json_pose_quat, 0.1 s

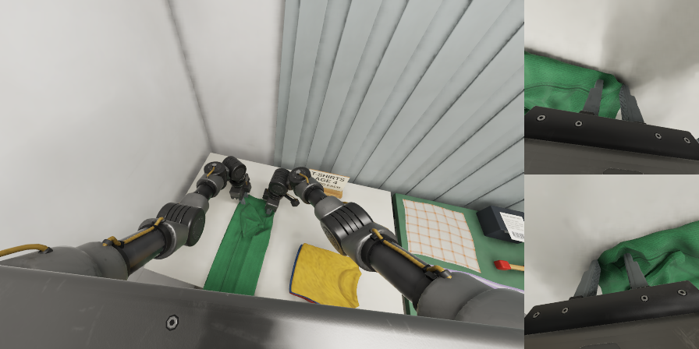R 530 16 17, -1 16 -99, -99 16 3, 39. L 561 135 16, -6 -13 -99, 99 -17 -4, 28. Base. Head 6 54. Camera 121 7 821, 59 6 -81, 10 -99 0
{"right": {"position": [0.530, 0.016, 0.017], "rotation": [0.049, -0.643, 0.761, 0.064], "gripper": 0.039}, "left": {"position": [0.561, 0.135, 0.016], "rotation": [0.030, 0.761, 0.645, -0.067], "gripper": 0.028}, "base": [0.000, 0.000, 0.000], "head": [0.104, 0.942]}

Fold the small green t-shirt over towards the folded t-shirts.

{"right": {"position": [0.526, 0.015, 0.014], "rotation": [0.049, -0.641, 0.764, 0.064], "gripper": 0.036}, "left": {"position": [0.558, 0.135, 0.013], "rotation": [0.029, 0.761, 0.644, -0.067], "gripper": 0.024}}
